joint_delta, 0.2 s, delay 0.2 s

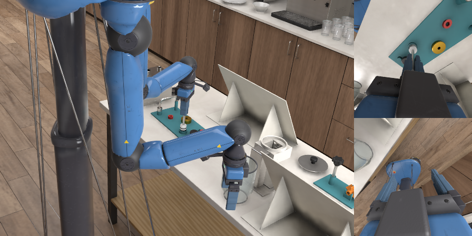R joints 0 -6 118 0 -113 0, 390 -214 193, 0 0 -100, 0 -100 0, 94. L joints 49 -7 106 0 -98 108, 283 451 113, 0 0 -100, 38 93 0, 9. Torso joints 827. Base. Camera 151 -1296 1067, 5 87 -49, 100 -2 6

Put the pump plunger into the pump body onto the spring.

R499500500500500501500 L606555521499421446491 B500500500
